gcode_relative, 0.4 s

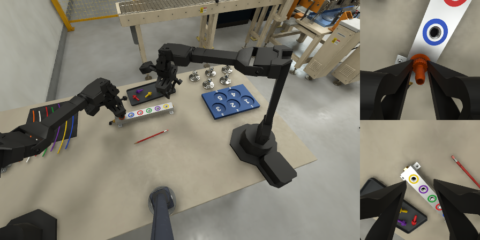R 377 -181 154, 0 0 -100, -74 67 0, 38. L 437 59 46, 0 0 -100, -97 -26 0, 19. Camera -94 -29 657, 52 -23 -82, -40 -92 0

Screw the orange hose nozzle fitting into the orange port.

T2 G91 G1 X0.3 Y0.3 Z0.0 A-0.1 B-0.2 C-47.3 S14.3
